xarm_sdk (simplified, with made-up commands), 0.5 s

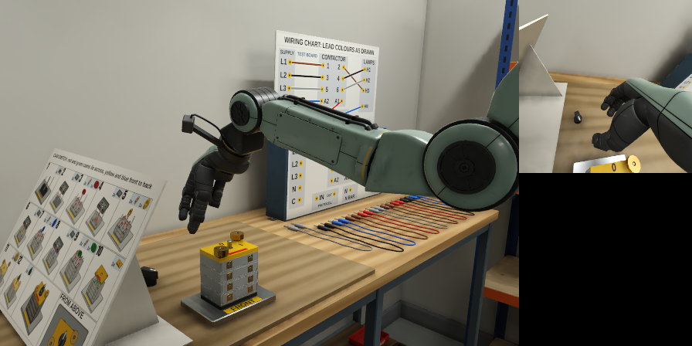R 715 341 156, 1 32 -95, 99 -10 -2, 52, tips 20 20 149, 30 93 150, 8 88 150, -13 49 80. Base. Camera -62 516 399, 91 -37 -19, -37 -93 2
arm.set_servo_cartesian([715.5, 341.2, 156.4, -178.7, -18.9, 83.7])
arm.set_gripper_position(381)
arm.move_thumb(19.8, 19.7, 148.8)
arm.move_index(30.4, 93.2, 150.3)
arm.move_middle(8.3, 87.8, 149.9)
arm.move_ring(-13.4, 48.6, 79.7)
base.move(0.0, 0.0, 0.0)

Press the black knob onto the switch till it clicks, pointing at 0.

arm.set_servo_cartesian([747.9, 391.1, 130.1, -178.6, -31.0, 67.8])
arm.set_gripper_position(213)
arm.move_thumb(19.8, 31.9, 148.8)
arm.move_index(30.4, 78.4, 150.3)
arm.move_middle(8.3, 77.9, 149.9)
arm.move_ring(-13.3, 47.9, 79.3)
